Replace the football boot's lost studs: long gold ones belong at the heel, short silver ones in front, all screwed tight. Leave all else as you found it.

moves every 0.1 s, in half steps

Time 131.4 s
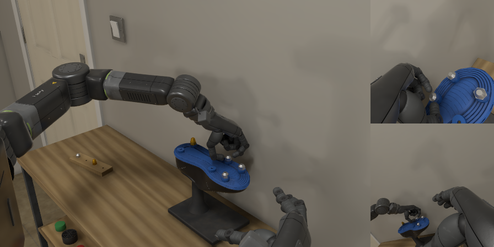C525 R521611387456522587584475549096t515488623i521606624m504606625r487607622l472604602e475655292 L520649495500600499406499466011t517471606i517435608m506456572r490460563l479461556e421598514

L497500499502396499500r500500502l501501503
L497500497502394499500r500500502
L497500497501394502500m500500501l500500502
L496502495501394502500r500500501e584486449
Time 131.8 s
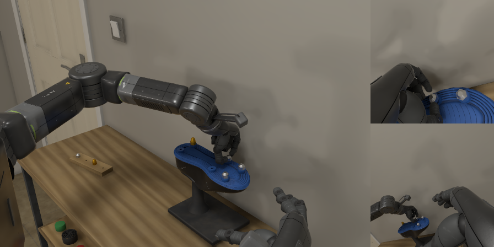C525 R521611387456522587584475549096t515488623i521606624m504606625r487607622l472604602e475655292 L520649495500600499452500412011t517471607i517435608m506456574r490460565l479461559e434597509

L496500495501406502500r500500501
L497498497501424502500
L495500498501452502500
hold
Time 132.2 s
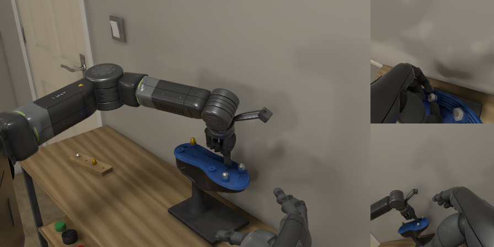C525 R521612387456522587584475549096t515488623i521606624m504606625r487607622l472604602e474655292 L520649495500600500496500400011t517471607i517435608m506456574r490460566l479461560e445596501

hold
hold
hold
Lt500495500i500505500
L498498501500502500500t500498499i500502499
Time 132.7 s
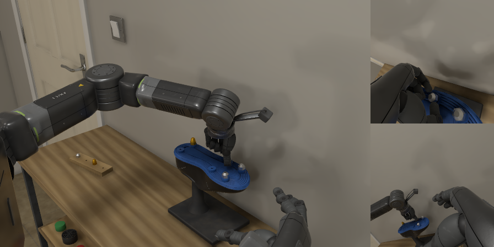C525 R521611387456522587584475549096t515488623i521606624m504606625r487607622l472604602e474655292 L519649495500600500496500400010t517470607i517436608m506456574r490460566l479461560e446596500

L498498501500504500500t501495498i501505498m500500498r500500498l500499498
L498496501500506500500t500501500i500501500m499500500r499500500l500499500
L498496501500508500500t501498499i501504499m500500499r500500499l500500499
L498496501500516500500t501495498i501506498m500500497r500500497l500500498
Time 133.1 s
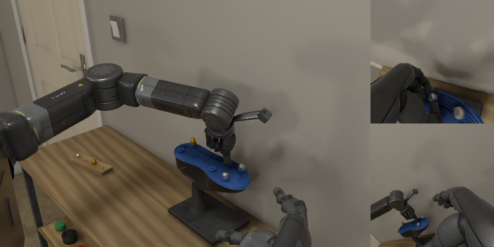C525 R521611387456522587584475549096t515488623i521606624m504606625r487607622l472604602e474655292 L519649495500600500492500400006t518469606i518439607m506457573r490460565l478460559e445596501

Re502500499 L499498503500548500500t501492496i502508496l501500497e466492525
L501498502498582501500i501506497m500500497r500500497
L499498503498602501500t501491496i501507497m500500497r500500497l501499498
L501498502499606498500t501492497m500500497l501499498
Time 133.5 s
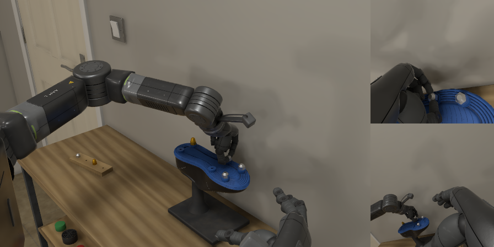C525 R521611387456522587584475549096t515488623i521606624m504606625r487607622l472604602e475655292 L520649495499600500447499415004t518467606i519441607m506456569r490460562l479460556e435596508

L501498502499608498500m500500497r500500497l500500498e425508540
L501498502499608498500t501494497i501506498m500500497r500499497l500500498
L500498500499602498500i501505498m500500497l500500498
L500498500499594498500t500496498i500504498m500500497r500499498l500499498
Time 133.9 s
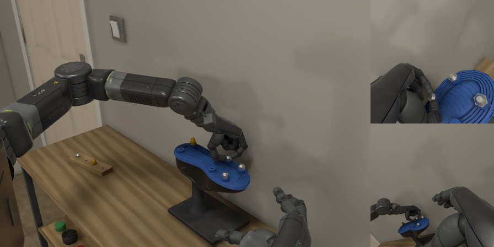C525 R521611387456522587584475549096t515488623i521606624m504606625r487607622l472604602e475655292 L520649495499600500404499472004t518467606i519441607m506456565r490459558l479460553e422598514

L502498499500590500500m500499498r500499498l500499498
L502498499500588500500t499498499i500503499
L501498497497584499500m500499501r499499500l500499500
L501498497497578499500i500502499m500500502r499500501l500500501
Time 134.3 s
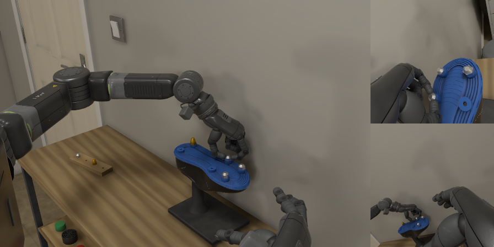C525 R521611387456522587584475549096t515488623i521606624m504606625r487607622l472604602e475655292 L521649495499600501405499532004t518467606i518440607m506455564r490458557l478459551e422601514

L499498498497564499500t500499499r500500502l501501502
L499498498497538499500m500501502r500500502
L499498498500516500500m500501502r500500502l501501502
L497498499500504500500m500500502
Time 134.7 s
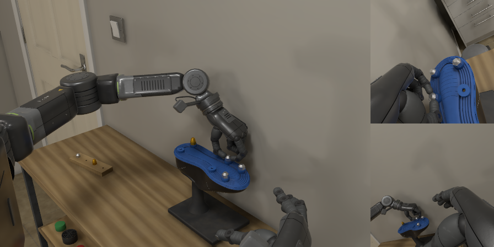C525 R521611387456522587584475549096t515488623i521606624m504606625r487607622l472604602e475655292 L521649495500600500419500558004t518467606i518440607m506456566r490458559l479460554e426604513

hold
hold
L499498498500498500500i500501500
L499498498500496500500t500501500i500501500m500500499
L497496499500490500500i500499500e492490503
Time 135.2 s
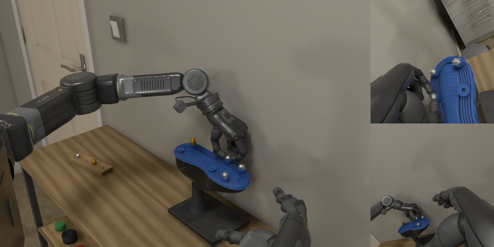C525 R521611387456522587584475549096t515488623i521606624m504606625r487607622l472604602e474655292 L521649495500600500418500558005t518467606i518440608m506456567r490458560l479460554e426604513

L497494499500480500500t500502500i500498500
L498492501500458500500t500503501i500497500
L496494499500434500500t500503500i500497500
L496494499500420500500i499497500m500501503r500500502l500500502
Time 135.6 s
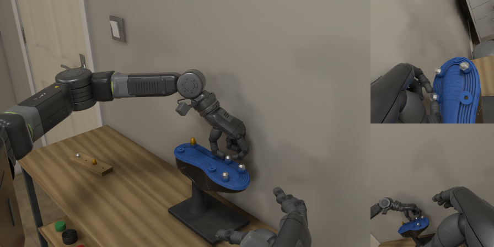C525 R521611387456522587584475549096t515488623i521606624m504606625r487607622l472604602e475655292 L521649495499600500406499534009t518471607i518437608m506456566r490458560l479460554e422601514

L496496499500414500500t499501500m500501505r500500503
L497498497500412500500m500500506
L499500496500406500500t499500500m500500505r500500502l500500502
L499500498502400499500r500500502
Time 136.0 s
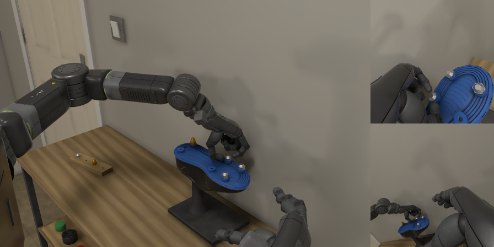C525 R521611387456522587584475549096t515488623i521606624m504606625r487607622l472604602e475655292 L520649495499600499403499474011t518472607i517435608m506457573r490458563l478460557e422598514

L497498499502394499500r500500502l500500502
L495500498502394499500
L497500497500394500500r500501501
Re502500499 L497502497501394502500r500501501l501501501e584488449
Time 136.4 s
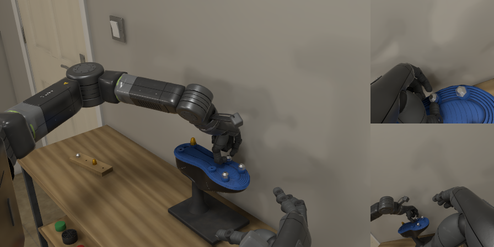C525 R521611387456522587584475549096t515488623i521606624m504606625r487607622l472604602e475655292 L520649495501600499445500417011t517471606i517435608m506457574r490459565l478460559e434597509

L496500495501406502500
L496498495501424502500r500501501
L495498498501452502500
hold
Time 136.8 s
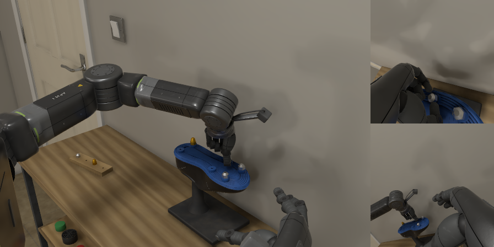C525 R521611387456522587584475549096t515488623i521606624m504606625r487607622l472604602e475655292 L520649495500600500495500400011t517471606i517435608m506457574r490460566l479461559e445596501

hold
hold
hold
L499500498500502500500t500495500i500504500
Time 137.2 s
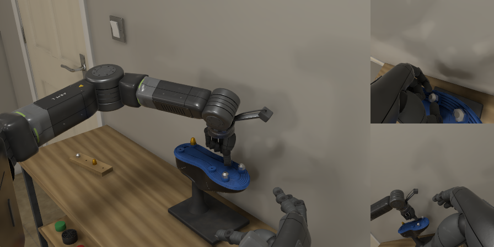C525 R521611387456522587584475549096t515488623i521606624m504606625r487607622l472604602e475655292 L519649495500600500497500400011t517471606i517435608m506457574r490460566l479461559e446596500

L499500498500504500500t500498499i500502499
L497498499500504500500t501495498i501505498m500499498r500499498l500500498
L498498501500506500500t500502500i500501500m500499500r500499500l500500501
L498498501500508500500t500498499i500503499r500500499l500500499
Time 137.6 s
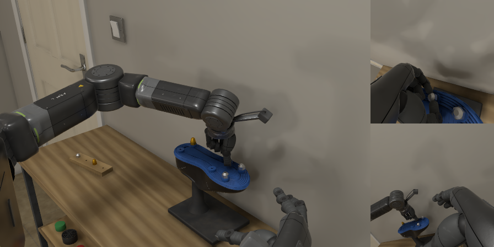C525 R521611387456522587584475549096t515488623i521606624m504606625r487607622l472604602e475655292 L520650494500600500493500400007t517469606i518438607m506456573r490459565l479461559e445596501

L498498501500514500500t501495498i501505498m500500498r500500498l500499498e488494508
L498496501500546500500t501491496i502508496m500500497r500500497l501500497
L499496503500582500500i501507497m500500497r500500497l501499497
L499496503500602500500t501493498i501507498m500500497r500500497e424498548
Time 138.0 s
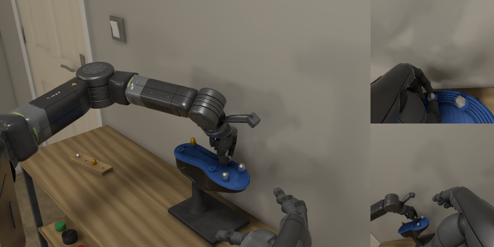C525 R521611387456522587584475549096t515488623i521606624m504606625r487607622l472604602e475656292 L520650495499600500456500410004t517467605i518440606m506456570r490460562l479460556e439596505

L501496502497608499500t501492497m500500497r500500497l500500498
L501498502497608499500i501507497m500500497r500500497l500500498
L500500500499608498500t501493497i501506497m500500497l500500498
L500498500499602498500t501495497i501505497m500500497r500499497l500499498
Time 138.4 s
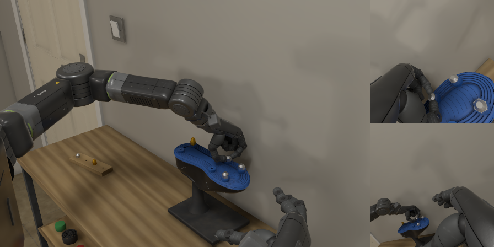C525 R521611387456522587584475549096t515488623i521606624m504606625r487607622l472604602e474655292 L520649495499600500407499464004t518467606i518440607m506456566r490460559l479460553e424598513

L502498499499594498500t501496498i501504498m500500497l500499498
L502498499499590498500t500497498i500503498l500499498
L501498497499588498500i500503499m500499498r499499499
L501498497498586501500t500498499m500499499r499498499e515512495
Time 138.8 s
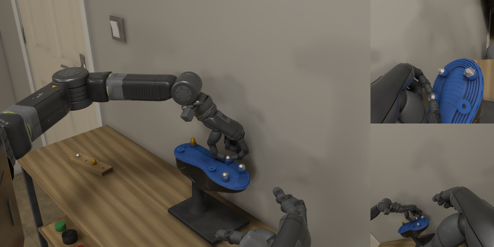C525 R521611387456522587584475549096t515488623i521606624m504606625r487607622l472604602e474655292 L520650495500600501403499525004t518467606i518440607m506456563r490458557l478459551e421601515

L501498497498578501500m500499500
L501498497499564498500r500499500
L499498498499538498500
L499498498l500500501
